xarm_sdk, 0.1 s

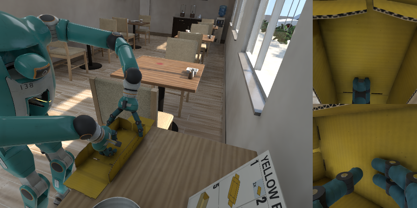R 504 -25 29, 3 61 -79, -3 -79 -61, 11, tips 0 -11 146, 12 17 149, -12 18 149. L 515 57 57, -3 -34 -94, 100 -8 0, 126, tips 0 80 142, 12 -78 144, -12 -77 145. Base. Camera 818 -532 553, -24 84 -48, 95 30 6
right.set_servo_cartesian([504.3, -24.7, 29.2, -142.6, -0.3, -2.7])
right.set_gripper_position(76)
right.move_thumb(0.0, -11.2, 145.6)
right.move_index(11.5, 16.7, 149.3)
right.move_middle(-11.5, 17.6, 148.9)
left.set_servo_cartesian([514.5, 56.8, 57.3, -180.0, 19.9, 85.7])
left.set_gripper_position(850)
left.move_thumb(0.0, 79.7, 142.5)
left.move_index(11.5, -77.6, 143.9)
left.move_middle(-11.5, -76.9, 144.7)
base.move(0.0, 0.0, 0.0)

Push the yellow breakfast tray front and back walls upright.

right.set_servo_cartesian([504.5, -26.7, 46.2, -142.6, 0.0, -2.6])
right.set_gripper_position(112)
right.move_thumb(0.0, -11.5, 146.0)
right.move_index(11.5, 17.7, 149.3)
right.move_middle(-11.5, 25.6, 150.8)
left.set_servo_cartesian([516.6, 56.0, 54.3, -179.9, 19.7, 85.8])
left.set_gripper_position(844)
left.move_thumb(0.0, 67.7, 147.5)
left.move_index(11.5, -63.6, 148.9)
left.move_middle(-11.5, -63.9, 149.7)
base.move(0.1, -0.1, 0.0)
